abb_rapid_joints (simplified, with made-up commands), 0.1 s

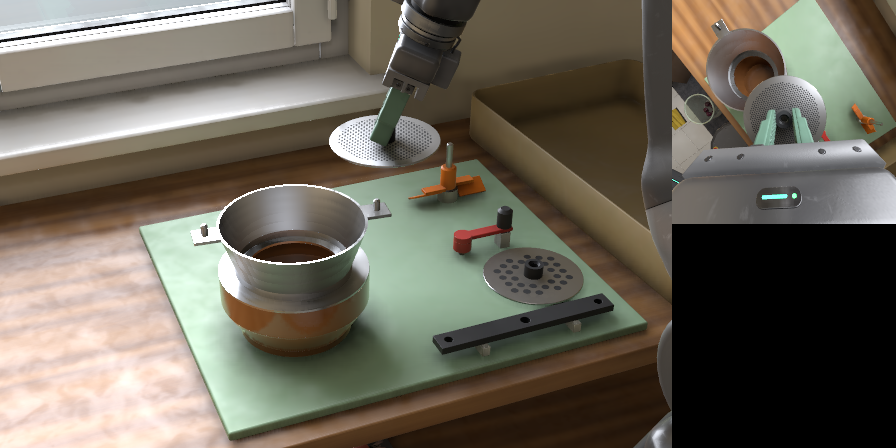R joints 16 32 83 19 53 121, 562 -160 1025, 30 19 -94, 54 -84 0, 23. Torso joints 476. Camera -139 662 1571, 58 -62 -53, -73 -68 -1
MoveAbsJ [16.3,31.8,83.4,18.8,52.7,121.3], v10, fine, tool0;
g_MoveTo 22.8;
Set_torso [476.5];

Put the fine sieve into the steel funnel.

MoveAbsJ [10.7,31.7,83.9,17.8,50.8,126.1], v300, fine, tool0;
g_MoveTo 0.0;
